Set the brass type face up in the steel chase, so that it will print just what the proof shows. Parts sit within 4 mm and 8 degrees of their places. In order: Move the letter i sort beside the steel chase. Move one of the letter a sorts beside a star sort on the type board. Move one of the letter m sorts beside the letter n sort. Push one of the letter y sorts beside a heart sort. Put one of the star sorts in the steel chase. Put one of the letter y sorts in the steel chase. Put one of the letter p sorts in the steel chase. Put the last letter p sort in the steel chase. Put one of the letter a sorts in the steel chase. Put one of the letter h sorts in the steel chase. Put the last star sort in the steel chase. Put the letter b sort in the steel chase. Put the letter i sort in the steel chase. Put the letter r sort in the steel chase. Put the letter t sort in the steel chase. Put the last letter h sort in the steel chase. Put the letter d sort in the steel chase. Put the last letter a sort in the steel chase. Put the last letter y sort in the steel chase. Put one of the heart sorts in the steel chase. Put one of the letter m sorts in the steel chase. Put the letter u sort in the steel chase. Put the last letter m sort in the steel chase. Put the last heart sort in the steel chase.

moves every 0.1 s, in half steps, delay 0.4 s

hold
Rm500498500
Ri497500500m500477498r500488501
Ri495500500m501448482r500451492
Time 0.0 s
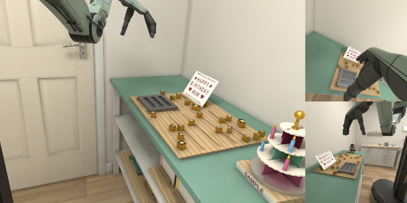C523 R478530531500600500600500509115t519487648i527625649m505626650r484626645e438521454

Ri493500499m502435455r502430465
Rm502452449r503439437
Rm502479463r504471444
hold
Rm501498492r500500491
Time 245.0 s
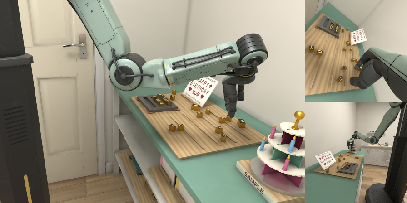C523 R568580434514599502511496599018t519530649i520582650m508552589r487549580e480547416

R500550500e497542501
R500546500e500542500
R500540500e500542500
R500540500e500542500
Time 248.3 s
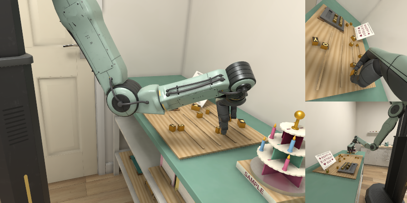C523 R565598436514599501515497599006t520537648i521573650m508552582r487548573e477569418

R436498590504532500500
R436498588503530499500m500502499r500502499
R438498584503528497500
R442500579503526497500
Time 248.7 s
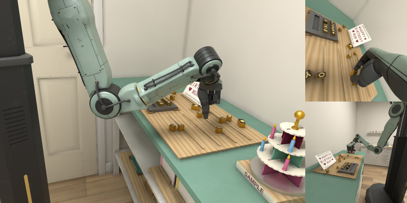C523 R549592457515599500539494592006t520537649i521573650m509552577r487550569e455577426

R448500573503524499500
R451500570503524499500
R452500568503522497500
R452500568503522497500
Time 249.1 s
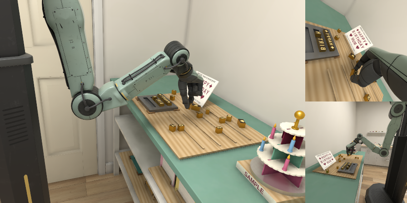C523 R535592476516599498559492580007t520537649i521573650m509554576r487552568e440579428

R452500568503522499500
R450500567503522499500
R452502568503522499500
R451504570503524499500
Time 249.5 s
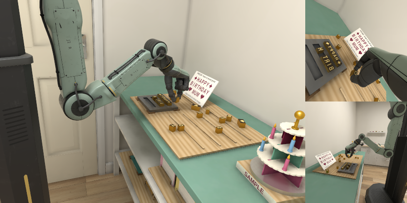C523 R524592492517598496572490568007t520537649i521573650m509554576r487552568e434580427

R450504572503524499500
R451510570503522499500
R457522562503520499500
R466532546502516501500
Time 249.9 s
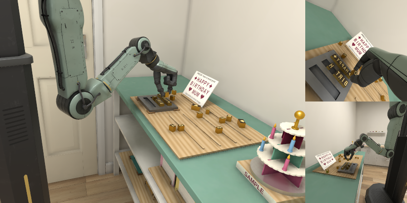C523 R513592507518598494583488554007t520537649i521573650m509554576r487552568e435579430

R483534523
R496528505
R500514500
R500506500500500500500
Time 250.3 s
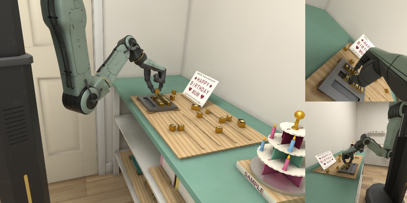C523 R504595520518598493590486541007t520537649i521573650m509554576r487552568e437579436

hold
R500500500
hold
hold
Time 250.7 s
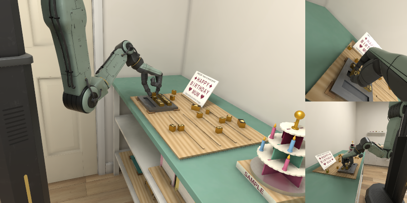C523 R502601523517598492592487537007t520537649i521573650m509554576r487552568e436579437

R500502500499504502500
R500504500499506502500
R499504502
R497504501
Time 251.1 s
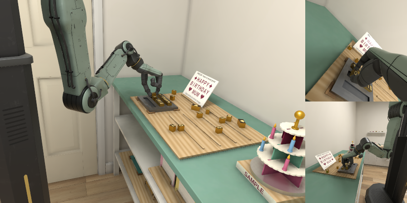C523 R502601523517598492592487537007t520537649i521573650m509554576r487552568e436579437

R496504498
hold
R500502500498500504500
R503504499496500509500
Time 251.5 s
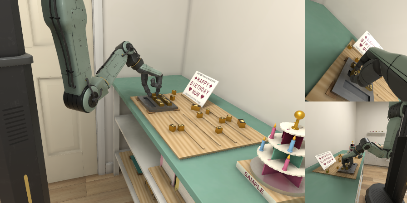C523 R501602523516598491593488535007t520537649i521573650m509554576r487552568e436579438

R507504494496500509500
R508502488498500505500
R508500482
R507498479
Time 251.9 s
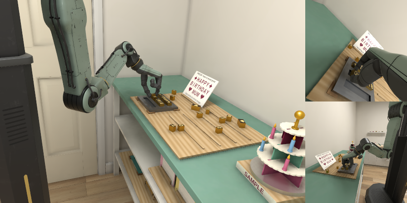C523 R501602523516598491593489535007t520538649i521574650m509554576r487552568e437579438

R508498482
R507500485
R504500491
R502500496499500502500
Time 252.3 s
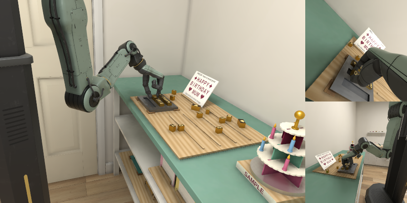C523 R503603520511599489593494535007t520538649i521574650m509554576r487552568e437579437

hold
hold
Rt500505499i501495499
R498500499t501500500i500499500
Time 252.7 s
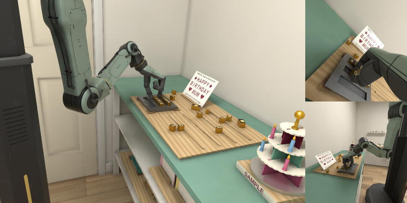C523 R504603517511599489593494535007t520538649i521574650m509554576r487552568e437579436

Rt500499500i500501500
hold
Rt500499500i500501500
Rt500499500
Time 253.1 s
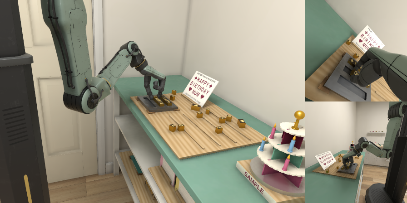C523 R504603517510599489593495535008t520538649i521574650m509554576r487552568e437579436

Rt500498500i500502500
hold
Ri499501499
hold
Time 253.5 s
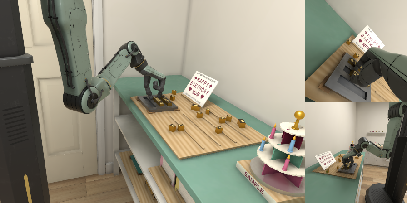C523 R504603517510599489593494535010t520536649i521576650m509555576r487552568e437579436

hold
R498498499
hold
Rm500500501r500500501
hold
